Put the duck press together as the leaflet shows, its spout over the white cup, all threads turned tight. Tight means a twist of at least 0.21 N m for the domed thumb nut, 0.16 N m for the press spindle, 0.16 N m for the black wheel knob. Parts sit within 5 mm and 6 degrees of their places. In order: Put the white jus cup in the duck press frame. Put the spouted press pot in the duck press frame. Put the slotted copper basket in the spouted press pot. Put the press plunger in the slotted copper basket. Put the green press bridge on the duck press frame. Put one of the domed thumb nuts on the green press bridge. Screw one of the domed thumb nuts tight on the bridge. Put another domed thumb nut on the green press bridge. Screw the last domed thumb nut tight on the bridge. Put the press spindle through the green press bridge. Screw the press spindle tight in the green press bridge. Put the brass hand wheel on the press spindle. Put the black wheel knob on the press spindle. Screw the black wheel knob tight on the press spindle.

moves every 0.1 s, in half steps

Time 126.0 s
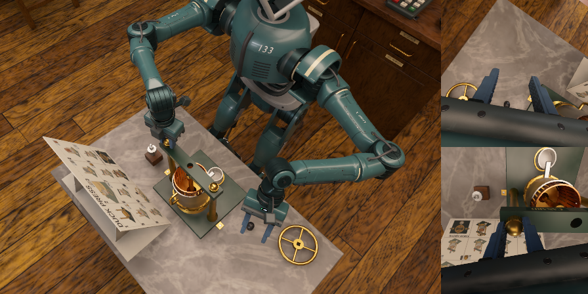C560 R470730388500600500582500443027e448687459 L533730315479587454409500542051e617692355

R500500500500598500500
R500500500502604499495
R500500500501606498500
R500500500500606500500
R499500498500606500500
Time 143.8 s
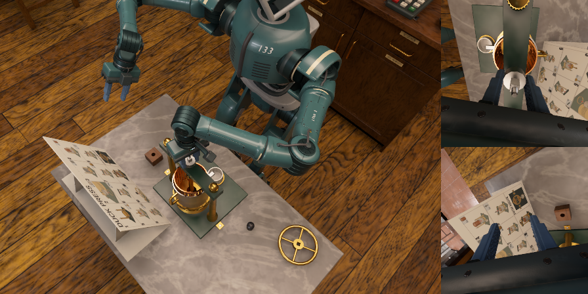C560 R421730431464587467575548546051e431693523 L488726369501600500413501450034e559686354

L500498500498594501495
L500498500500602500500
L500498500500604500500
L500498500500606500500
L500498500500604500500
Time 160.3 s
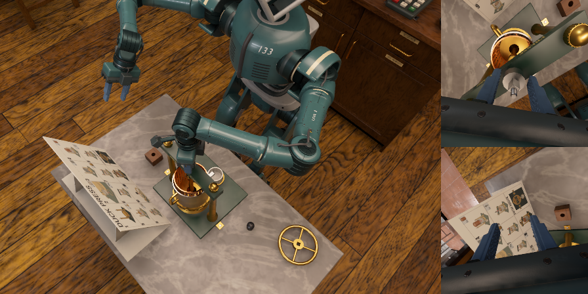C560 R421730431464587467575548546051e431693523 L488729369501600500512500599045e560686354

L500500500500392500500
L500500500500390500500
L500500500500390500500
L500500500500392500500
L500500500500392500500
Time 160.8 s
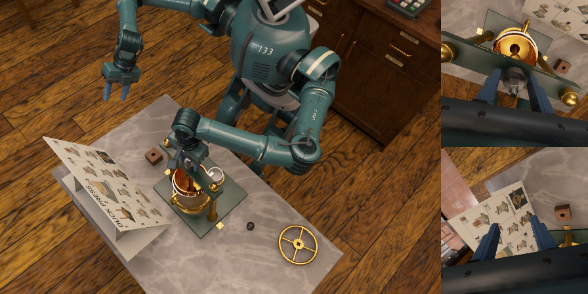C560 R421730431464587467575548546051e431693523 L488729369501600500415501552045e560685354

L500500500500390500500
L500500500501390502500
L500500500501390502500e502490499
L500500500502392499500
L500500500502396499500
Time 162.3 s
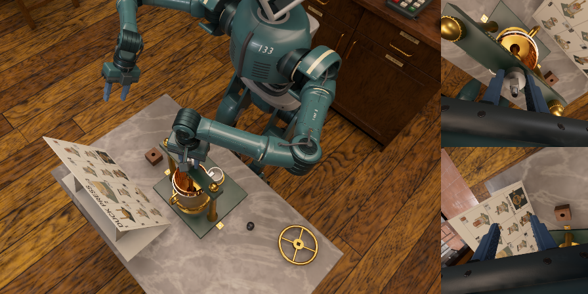C560 R421730431464587467575548546051e431693523 L488729369500600500409500541034e560685354

L500502500500608500500e500498500
L498502501500606500500
L498502501500606500500
L498502501500608500500
L498502501500608500500
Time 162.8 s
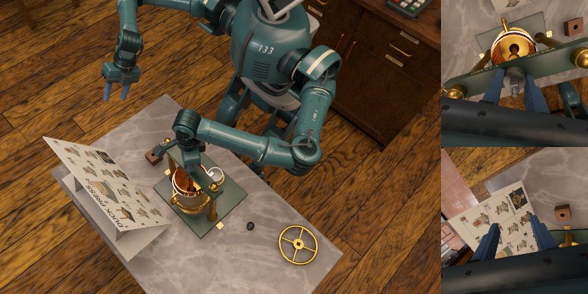C560 R421730431464587467575548546051e431692523 L488729369501600500478500598034e560685354

L498502501500606500500
L498502501498608501500
L498502501498608501500
L499502502500608500500
L499502502500608500500
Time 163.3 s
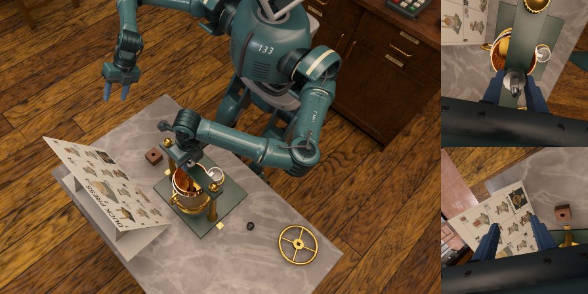C560 R421730431464587467575548546051e431692523 L488729369501600500579499562034e560687354

L499502502500606500500
L499502502500608500500
L499502502500608500500
L499502502500608500500
L499502502500608500500
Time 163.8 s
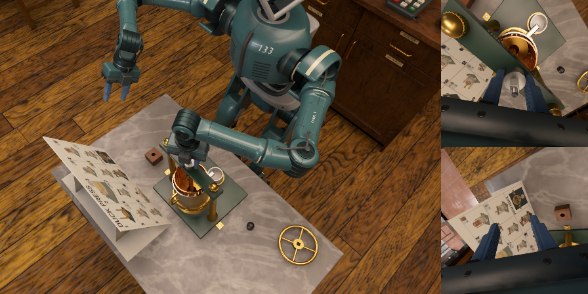C560 R421730431464587467575548546051e431692523 L488729369501600500597499475034e560688354

L501502502500608500500
L501502502500608500500
L501502502500606500500
L501502502500588500500e500498500
L501502502500570500500
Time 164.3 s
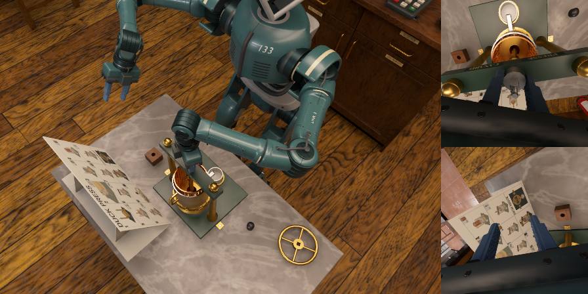C560 R421730431464587467575548546051e431692523 L488729369501600500528500404034e559689354

L501502502500540500500
hold
hold
L501502502500478500510
L501502502500452500500
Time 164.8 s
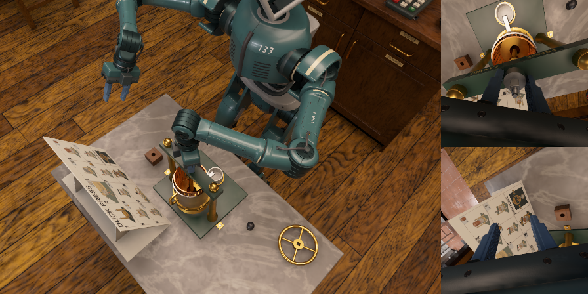C560 R421730431464587467575548546051e431692523 L488730369501600500528500404041e559689354

L500502500500426500500
L500500500500408500500
L500500500500400500500
L500498500500398500500
L500498500500398500500
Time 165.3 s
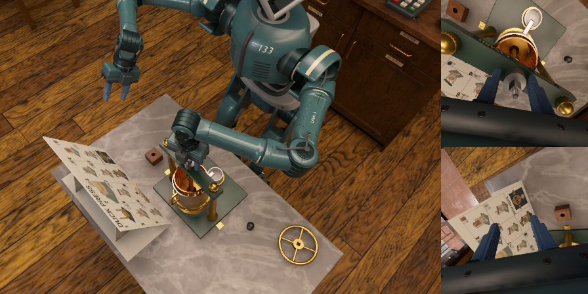C560 R421730431464587467575548546051e431692523 L488730369501600500588499453044e559689354

L500500500500400500500e502494499
L500500500500398500500
L502500499500398500500
L500502500500398500500
L500500500500400500500
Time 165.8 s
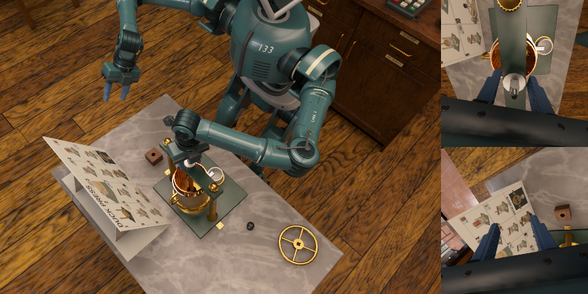C560 R421731431464587467575548546051e431692523 L488730369501600500584499555044e560688354

L500500500500400500500e506490500
L500500500500398500500
L499498498500398500500
L500498500500398500500
L500500500500398500500
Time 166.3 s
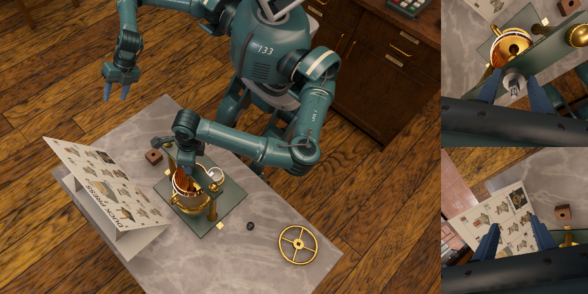C560 R421730431464587467575548546051e431693523 L488729369501600500502500600044e560686354

L500500500500398500500
L500500500500398500500
L500500500500400500500
L500500500500400500500
L500500500500400500500
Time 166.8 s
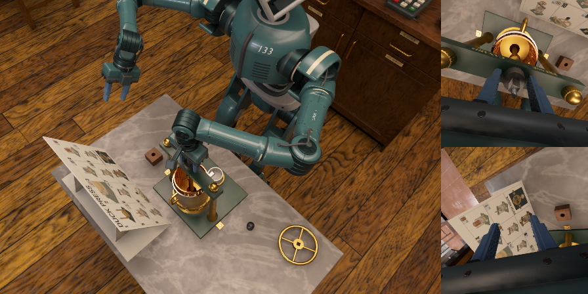C560 R421730431464587467575548546051e431693523 L488729369501600500419500559044e560685354

L500500500500398500500
L500500500500398500500
L500502500500398500500
L500502500500404500500
L500500500500426500500
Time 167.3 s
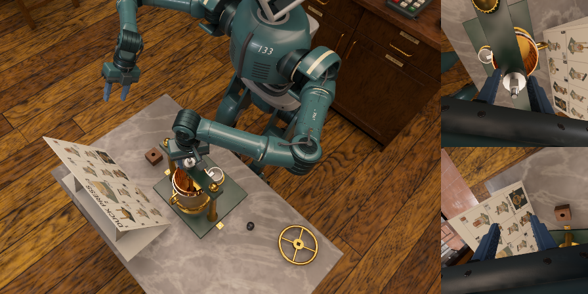C560 R421730431464587467575548546051e431693523 L488730369500600500405500470044e560684354

L500500500500454500487
L500500500500496500500
L500500500500538500500
L500500500500574500500
L500500500500596500500e502496499
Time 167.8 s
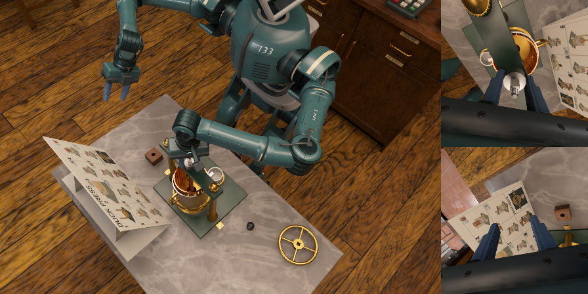C560 R421730431464587467575548546051e431693523 L488730369500600500400500496034e560685354

L500500500500604500496
L500500500500606500500
L500500500500606500500
L498500501498606501500
L498500501498606501500
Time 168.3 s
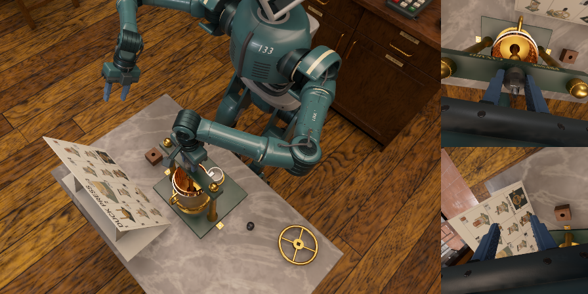C560 R421730431464587467575548546051e431693523 L488730369501600500444500583034e560685354

L498500501500606500500
L498500501500604500500
L498500501500606500500
L498500501500606500500
L498500501500606500500
